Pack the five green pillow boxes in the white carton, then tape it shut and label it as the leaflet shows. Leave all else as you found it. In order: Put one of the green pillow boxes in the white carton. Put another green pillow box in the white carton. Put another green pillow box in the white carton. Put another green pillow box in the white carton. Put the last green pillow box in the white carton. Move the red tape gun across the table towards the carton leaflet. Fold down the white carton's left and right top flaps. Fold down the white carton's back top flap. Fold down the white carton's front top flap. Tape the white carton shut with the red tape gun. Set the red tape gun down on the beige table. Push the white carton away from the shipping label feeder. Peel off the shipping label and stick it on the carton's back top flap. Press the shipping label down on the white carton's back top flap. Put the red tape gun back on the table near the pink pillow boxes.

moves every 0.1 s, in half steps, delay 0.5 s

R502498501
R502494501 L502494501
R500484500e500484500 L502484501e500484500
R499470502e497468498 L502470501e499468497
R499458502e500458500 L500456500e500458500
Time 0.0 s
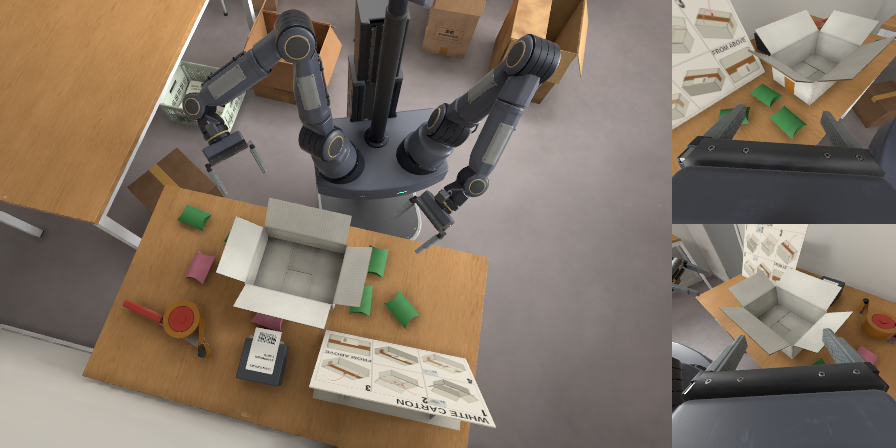C570 R432743367547548426416500446110e471679432 L542764336427549452450510586110e608680415

R502448501e505458503 L502446501e503458511
R502446501e505458503 L501446503e503456511
R501454503e502458501 L501456503e501458503
R502458501e500458500 L500460500e499458497
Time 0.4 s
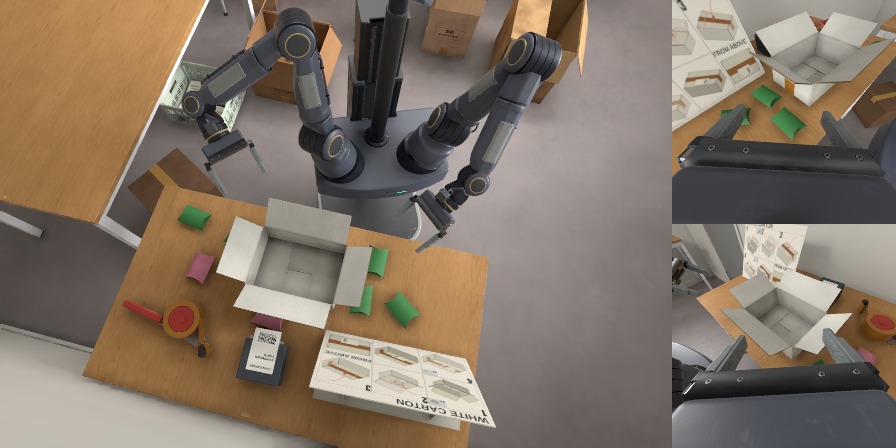C570 R432739367547548426416500446110e471675433 L542761336427549452450510586110e608677415

R502460501e498458499 L500460500e499458497
R502458501e500458500 L500458500e500458500
R500458500e500460500 L501458503e500458500
R500458500e500458500 L501458503e500458500
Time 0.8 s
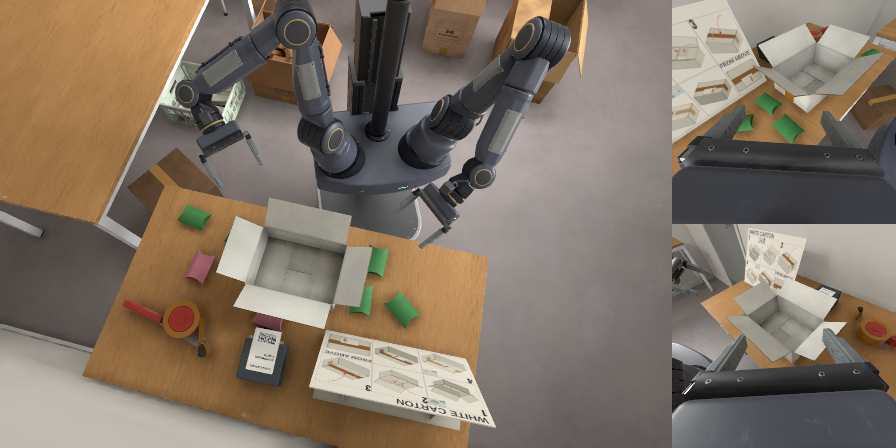C570 R432728367547548426416500446110e472667433 L542750336427549452450510586110e609668417

R502460501e498458499 L502460501e499458497
R501468503e496458495 L500468500e499458490
R501478503e494466494 L500478500e498468487
R500492500
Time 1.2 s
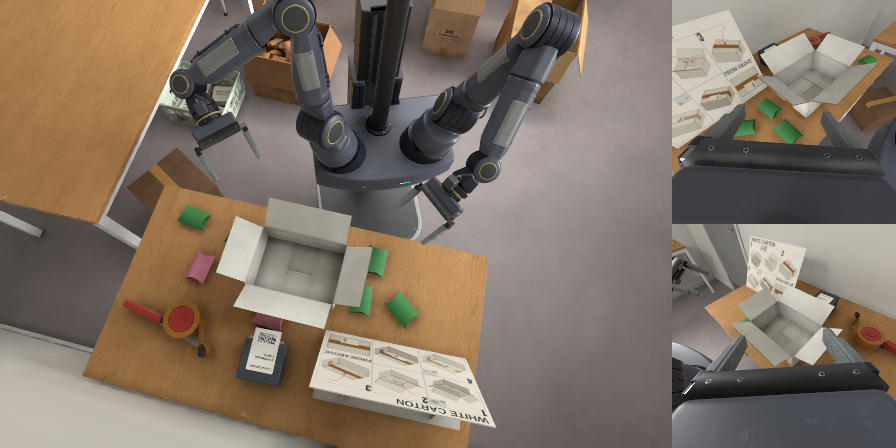C570 R432720367547548426416500446110e472658433 L542741336427549452450510586110e609659417

hold
hold
hold
hold
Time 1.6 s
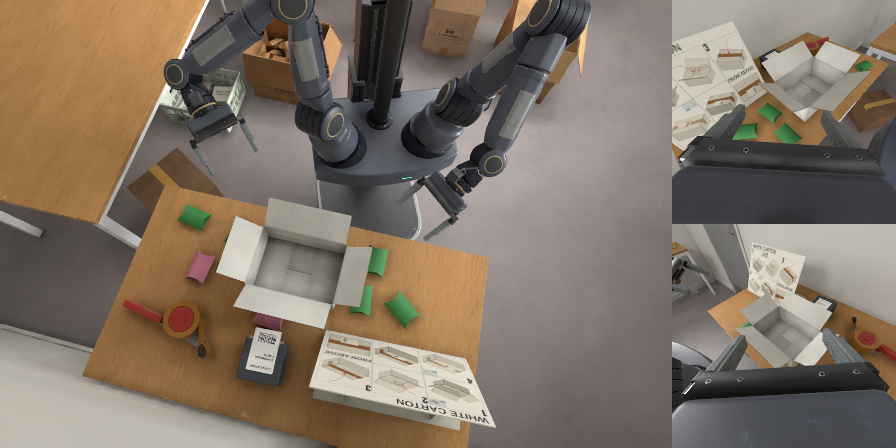C570 R432713367547548426416500446110e471649432 L542734336427549452450510586110e608651415

B499498498
B494492492
B487482483
B479471474
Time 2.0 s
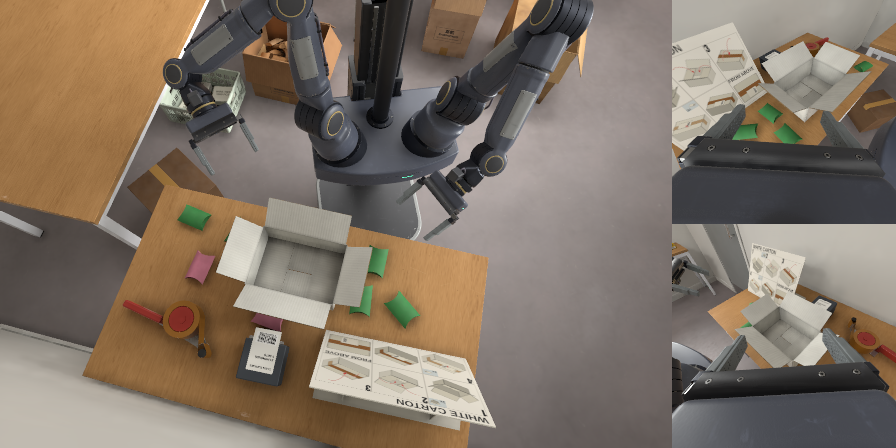C570 R432713367547548426416500446110e471649432 L542734336427549452450510586110e608650415

B473462466
B468456460
B464451454
B462449452
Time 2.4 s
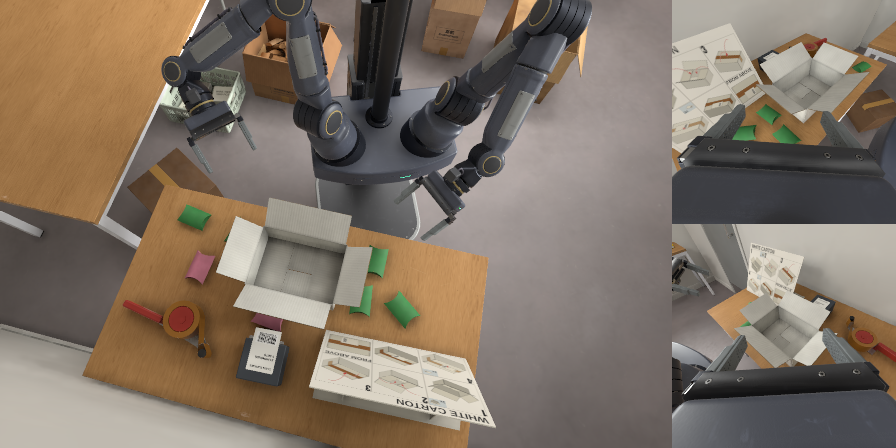C570 R428713371545548425414500448110e467649436 L537735338426549454452510587110e604650415

B462448451
B462449452
B464452455
B469458461
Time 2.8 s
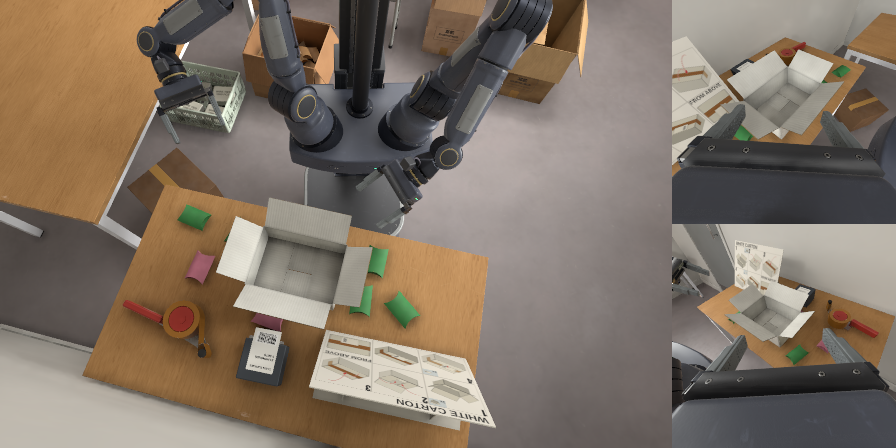C570 R401713396536548420409500459110e448649455 L505734350421549463463510592110e582650418

B475465467
B481474475
B488484485
hold
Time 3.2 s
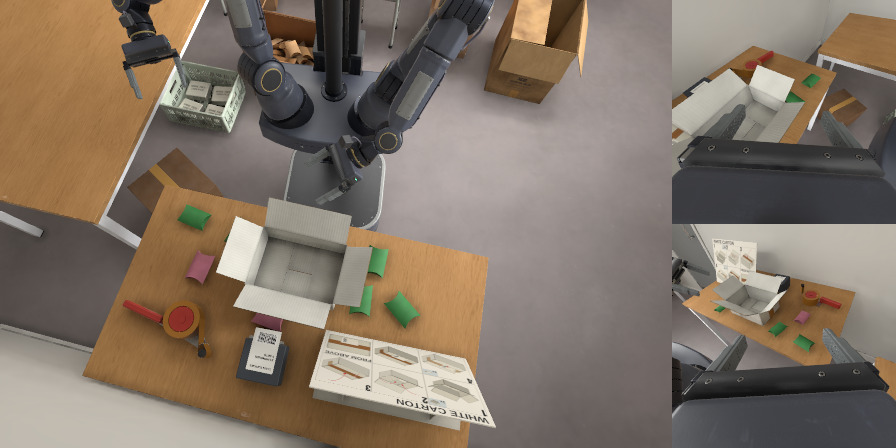C570 R373713429525548416404500472110e429649480 L470734368417549474476510597110e556650425

hold
hold
hold
hold
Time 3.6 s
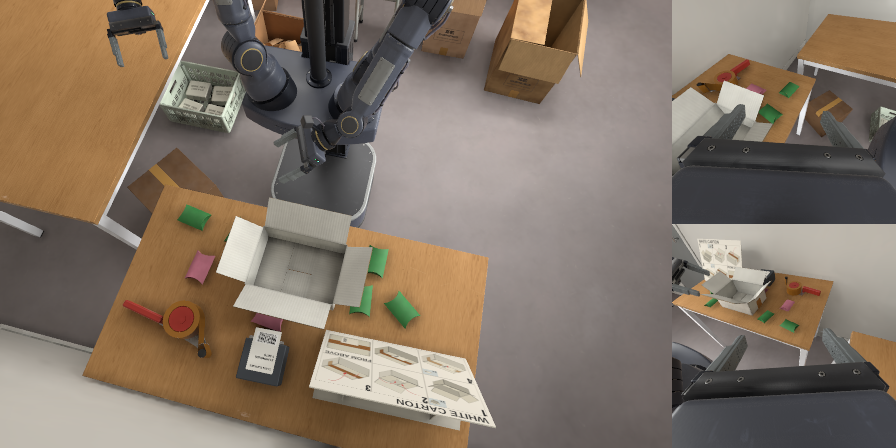C570 R361713448518548414402500479110e420649495 L453734381415549481484510598110e543650431

hold
hold
L504500498
L519498488499492506500
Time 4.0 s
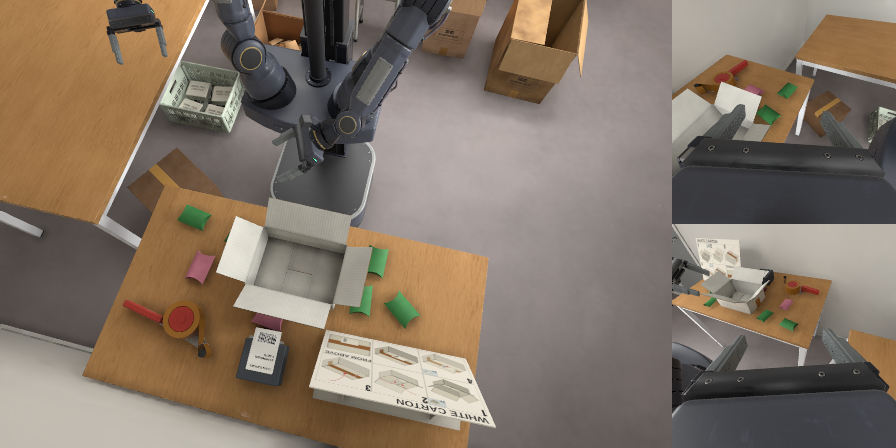C570 R361713448518548414402500479110e420649495 L453734380415549481484510598110e543650431

L537496478499482513500
L553494466501476517500
L565494457500472519465
L573496453501466517500
L579498449503464511500
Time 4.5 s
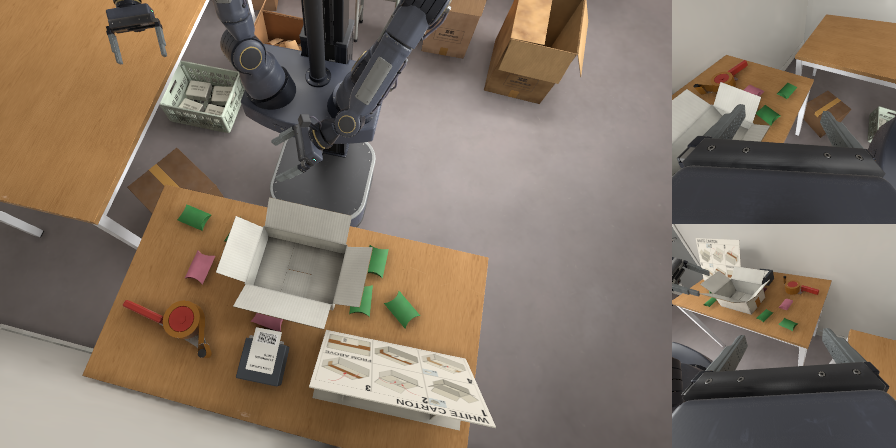C570 R361713448518548414402500479110e420649495 L454734380415549480483510598110e543651431

L582500449507464504500
L581500450508464498500
L582500453510464494500
L582502453511466493500
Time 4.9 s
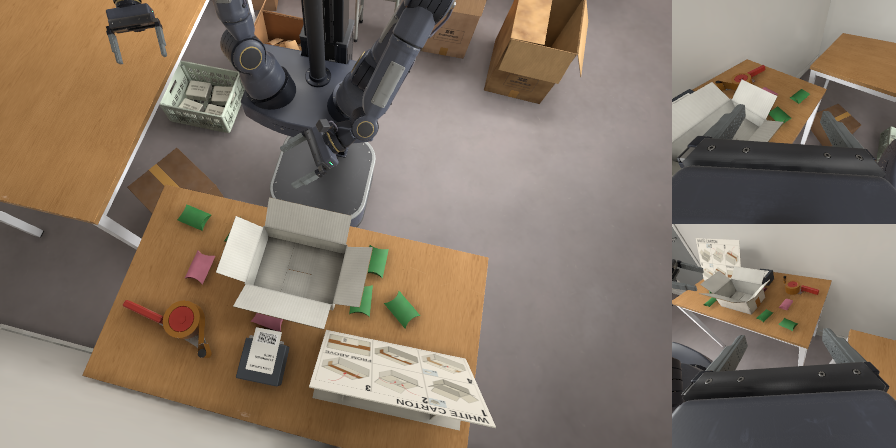C570 R361713448518548414402500479110e420649495 L466733372415538464464507593110e546651433

L582506453511466493500
L582512453511464493500
L578522456514466492500
L577536457514468492500
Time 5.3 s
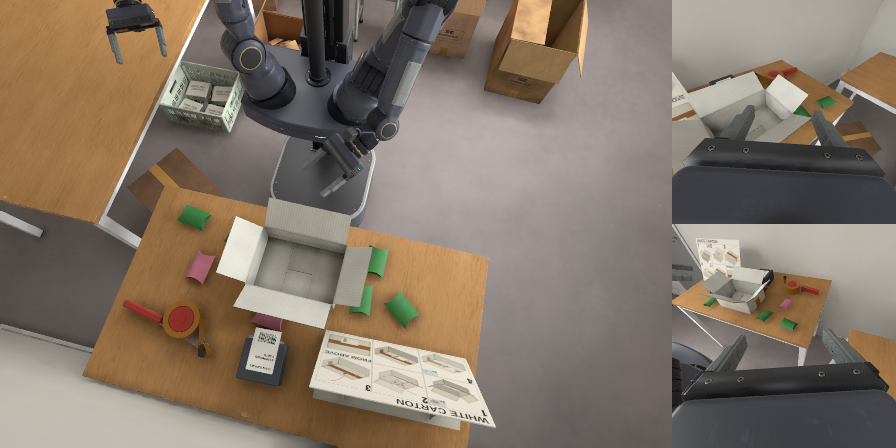C570 R361713448518548414402500479110e420649495 L483733361426539444440501580075e550651439

L576554459517468491500
L571572463519470488500
L560586470521474489500
L551594477521478489500
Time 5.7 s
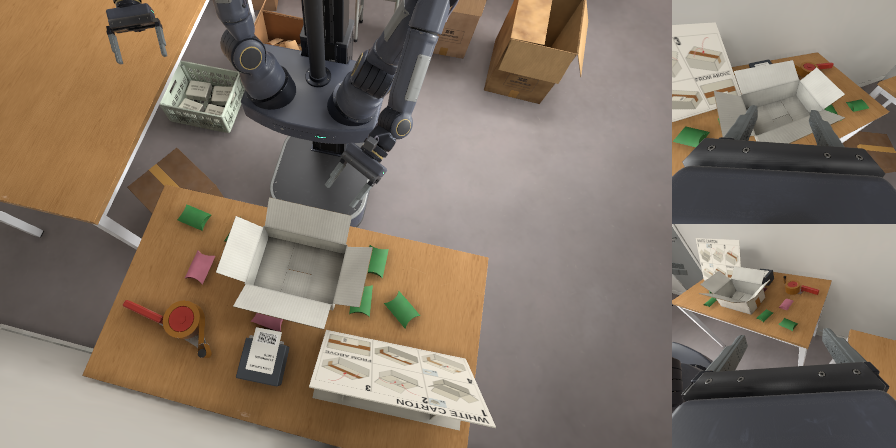C570 R361713448518548414402500479110e420649495 L500736351445547432422499562075e551651442

L547600479521480489500
L544602482520482491500
L536598482517484491500
L530592481514486492500
